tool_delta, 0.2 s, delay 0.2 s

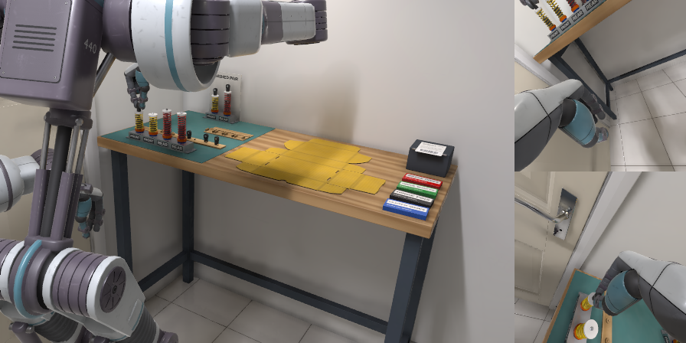R -376 355 1479, 1 100 -1, -77 1 64, 0, tips 22 45 153, 25 68 155, 9 54 82. L -441 645 1131, 0 100 0, -19 0 -98, 20, tips 22 -38 153, 30 -78 154, 6 -78 154. Base. Camera 1333, 2 36 93, 100 -6 0

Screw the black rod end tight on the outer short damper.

R499501499499500574500t501505498i501495498m500502497 L500500500500500500501t500500500i500499500m500500500 B500500500
